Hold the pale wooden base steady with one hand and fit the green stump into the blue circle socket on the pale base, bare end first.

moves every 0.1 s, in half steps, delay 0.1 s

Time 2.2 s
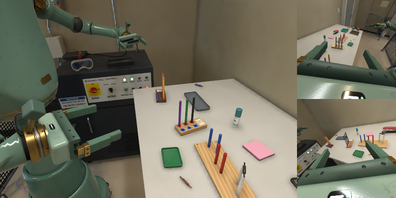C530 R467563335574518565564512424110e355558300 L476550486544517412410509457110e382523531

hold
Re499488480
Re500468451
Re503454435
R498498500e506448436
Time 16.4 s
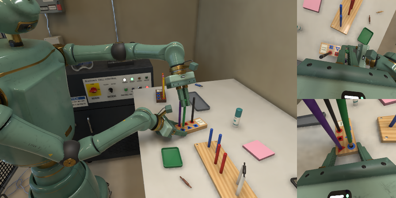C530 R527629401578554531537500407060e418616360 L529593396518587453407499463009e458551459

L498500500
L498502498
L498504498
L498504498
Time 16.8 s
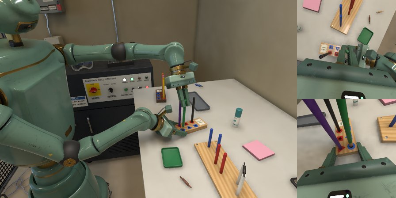C530 R527629401578554531537500407060e418616360 L529593396518587453407499462009e458551460

L498506500
L500508500
L500510500
L500510500
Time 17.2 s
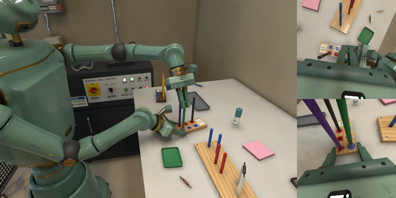C530 R527629401578554531537500407060e418616360 L529595396518587453407499462009e458552460

L500508500
L500508500
L498510500
L498510500
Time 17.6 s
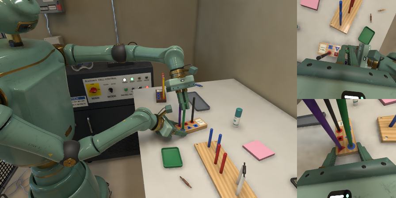C530 R527629401578554531537500407060e418616360 L529597396518587453407499462009e458553460

L500508500
L500506500
hold
hold
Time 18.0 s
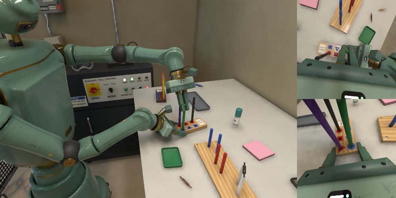C530 R527629401578554531537500407060e418616360 L529598396518587453407499462009e458554460

L500506500
hold
hold
L500500500
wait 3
L500500500500500500512
hold
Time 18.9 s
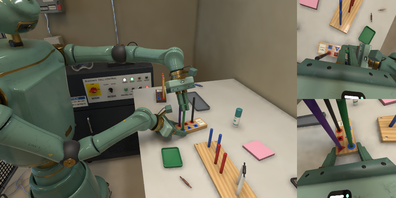C530 R527629401578554531537500407060e418616360 L529598396518587453407499462009e458554460

hold
hold
R498502500500500500522 L498496500
L497492505
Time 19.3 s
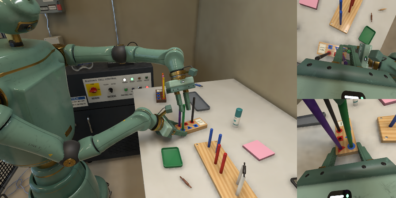C530 R527629401578554531537500407060e418616360 L529598396518587453407499462021e458554460

R496500501 L496484511
R492494499 L493472517
R485484496 L491458520
R476472492 L490446524
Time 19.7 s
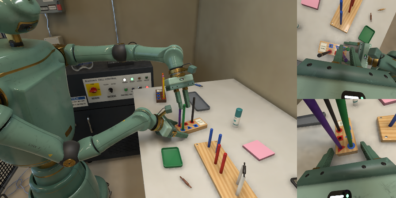C530 R526629401578554531537500407082e417616360 L528595398518587453407499462021e458552463

R470462489 L490438524500500500540
R463454486 L491434522500500500540
R461446486 L491440518500500500538
R463442488 L492452513
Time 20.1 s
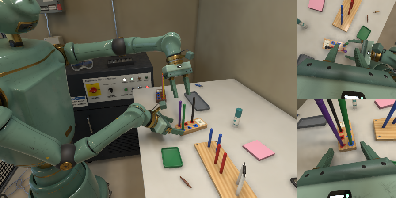C530 R520622399578554531537500407082e415619358 L527583403518586453407499462061e458546469

R472444489 L495464509
R481452493 L499482504
R485464496
hold
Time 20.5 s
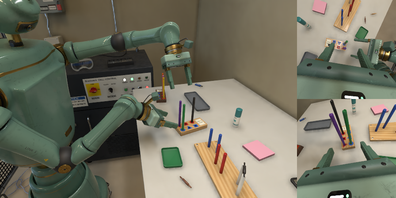C530 R514611396578554531537500407082e415619355 L526575405518586453407499462070e457541470

R498494498
hold
hold
hold
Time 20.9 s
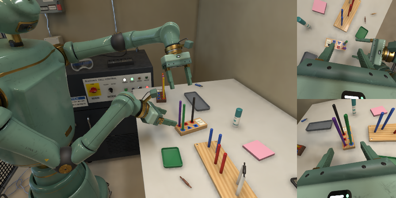C530 R513609396578554531537500407082e415619355 L526575405518587453407499462070e457541470

hold
hold
hold
hold
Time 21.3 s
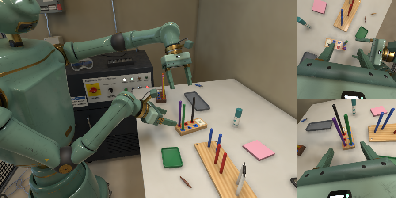C530 R513608396578554531537500407082e415619355 L526576405518587453407499462070e457541470

hold
hold
hold
hold
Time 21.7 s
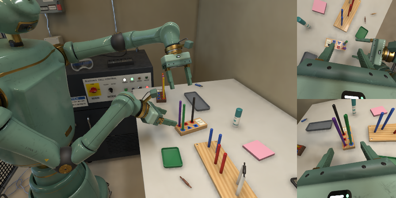C530 R513608396578554531537500407082e415619355 L526576405518587453407499462070e457541470

done
